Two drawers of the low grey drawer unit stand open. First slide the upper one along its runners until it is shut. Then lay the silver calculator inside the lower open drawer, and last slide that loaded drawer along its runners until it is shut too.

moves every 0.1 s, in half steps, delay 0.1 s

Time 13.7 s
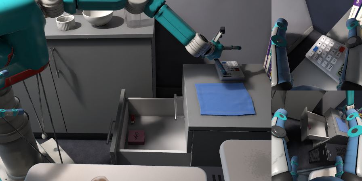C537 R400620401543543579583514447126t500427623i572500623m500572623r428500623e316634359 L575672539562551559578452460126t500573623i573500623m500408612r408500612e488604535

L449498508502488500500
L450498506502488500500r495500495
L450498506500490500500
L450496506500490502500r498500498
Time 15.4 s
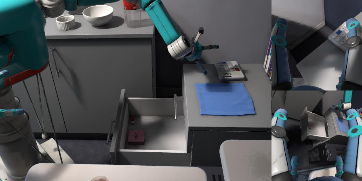C537 R400620401544543579583514446126t500427623i572500623m500572623r428500623e316634359 L555672541552551568584453471126t500573623i573500623m500408612r408500612e487598543

L541484498500510500500
L583474494498520502500
L598480491498524502500
L598490491500526500500
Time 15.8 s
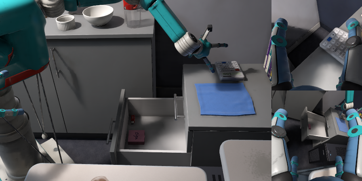C537 R400620401544543579583514446126t500427623i572500623m500572623r428500623e316634359 L569669539559552561580454462126t500573623i573500623m500408612r408500612e488600540

L594498490500526498500
L587504491500524498500
L556510495500514500500
L523516498500506500500
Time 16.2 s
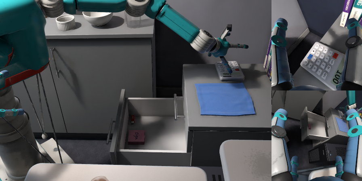C537 R400620401544543579583514446126t500427623i572500623m500572623r428500623e316634359 L587671537568552552574454450126t500573623i573500623m500408612r408500612e489609529

L504512501
hold
Lr493500494
hold
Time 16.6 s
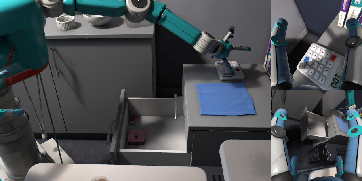C537 R400620401544543579583514446126t500427623i572500623m500572623r428500623e316634359 L587672537568552551573454450126t500573623i573500623m500408612r408500612e489611528

L498500500
L490502500
L479504502
L475504505r497500497
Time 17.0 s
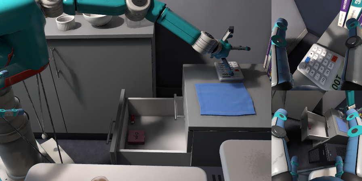C537 R400620401544543579583514447126t500427623i572500623m500572623r428500623e316634359 L586672537569552551573453450126t500573623i573500623m500408612r404500609e489609531

L473504505
L473504505
L475504505
L483504505r497500497
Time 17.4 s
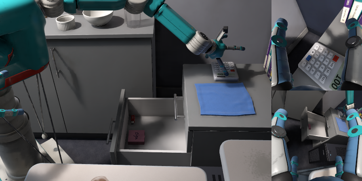C537 R400620401544543579583514447126t500427623i572500623m500572623r428500623e316634359 L580672538569552551573453450126t500573623i573500623m500408612r405500609e488605536

hold
hold
hold
L489504502
L471504504504496501500
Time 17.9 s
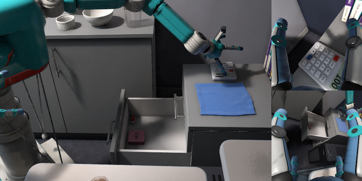C537 R400620401544543579583514446126t500427623i572500623m500572623r428500623e316634359 L579672538568552551573452451126t500573623i573500623m500408612r405500609e488604538

L458504508504492501500r496500496
L451504509504490501500
L451504509504490501500
L452504507504490503500
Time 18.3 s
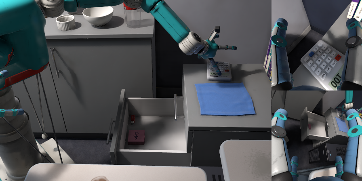C537 R400620401544543579583514447126t500427623i572500623m500572623r428500623e316634359 L571672540566552555575452455126t500573623i573500623m500408612r405500610e487600542

L451504509504490503500
L451502509505490503500
L451502509505490503500
L452504507504490501500
